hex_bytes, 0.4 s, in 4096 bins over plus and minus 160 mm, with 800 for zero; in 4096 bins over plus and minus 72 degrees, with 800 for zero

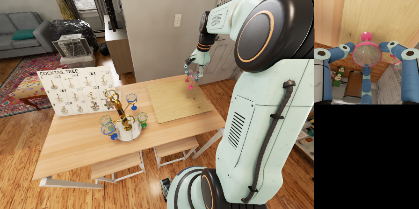R 215 400 528, 1 100 1, -9 -1 100, 53, tips 0 -33 146, 30 17 146, -30 17 146. Base. Head -16 52. Camera 1550, 0 79 62, 100 0 0

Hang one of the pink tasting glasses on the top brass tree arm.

C335005B7800800800BB9800800800800800800800800800800800800800800
